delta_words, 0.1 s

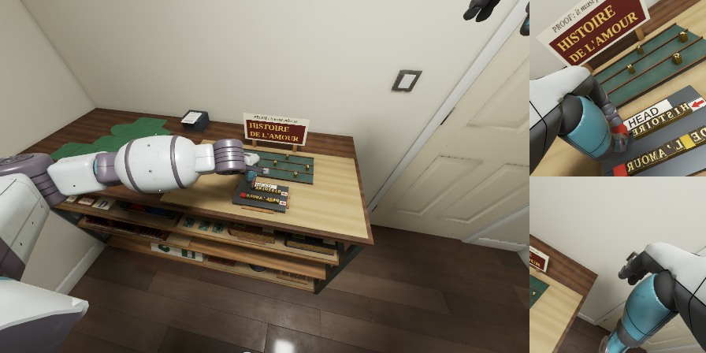R 395 43 406, 0 100 0, 20 0 98, 119, tips 21 -14 152, 30 130 154, 6 130 155. L -50 549 481, 1 100 0, -17 0 -98, 3, tips 21 -42 152, 24 -74 155, 8 -56 79. Base. Head 12 47. Camera 626, 0 74 68, 100 0 0

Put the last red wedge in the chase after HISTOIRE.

R down 1 L down 4 near 1 tipaway 0 close 2t502490497i502511497m500501501 B500500500
